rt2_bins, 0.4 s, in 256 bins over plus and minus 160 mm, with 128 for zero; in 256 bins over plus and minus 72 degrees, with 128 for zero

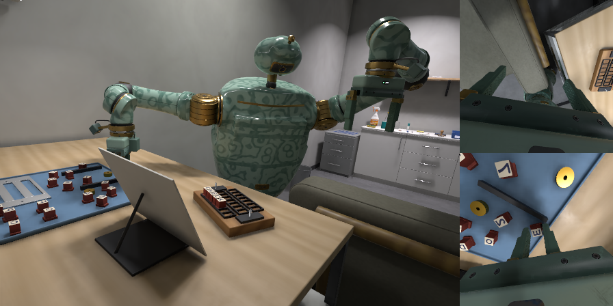R 313 -488 32, -1 1 -100, -99 14 1, 25. L 512 142 231, 0 0 -100, 0 -100 0, 110. Base. Camera 1079 -331 301, -95 20 -24, 19 98 6

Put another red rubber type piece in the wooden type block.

0 128 128 128 128 128 128 226 128 128 128 128 128 128 0 128 128 128
